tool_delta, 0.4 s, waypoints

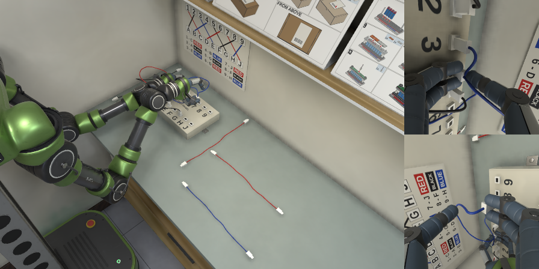R -16 1015 1093, 56 67 49, -52 74 -42, 35, tips 0 -27 145, 12 25 147, -12 25 147. L -90 1137 1280, 58 60 55, 43 -80 43, 4, tips 0 1 141, 12 -19 144, -12 -20 144. Base. Camera 1218, 0 76 65, 100 0 0

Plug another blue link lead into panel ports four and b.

R500500502500500500499t500500500i500499500m500501500 L500503498501500500594t500556503i500457500m500457500 B500500500
